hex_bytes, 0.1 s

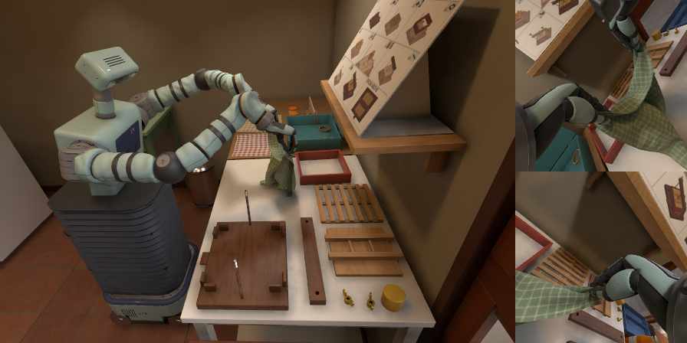R 70 435 771, 18 98 -5, 95 -18 -23, 0, tips 13 32 105, 20 40 105, 3 40 105. L 17 433 947, 17 98 -7, -92 19 34, 0, tips 11 -34 106, 19 -41 105, 3 -39 106. Base. Camera 1455, -4 55 84, 100 8 0

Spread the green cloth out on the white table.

80584B7737DE7F086CFFF80080080080080080080080080077975779182D81C884FFF800800800800800800800800800800800800
